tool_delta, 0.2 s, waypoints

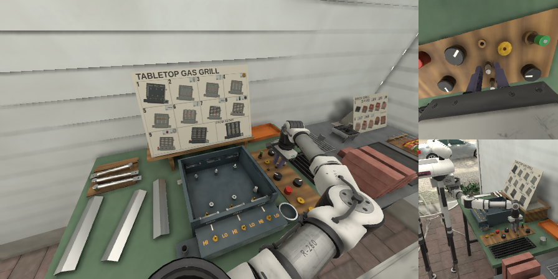R 361 554 502, 1 100 0, -31 0 95, 26. Base. Head -19 38. Camera 1441, 0 62 79, 100 0 0

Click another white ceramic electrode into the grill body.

R500500504 B500500500
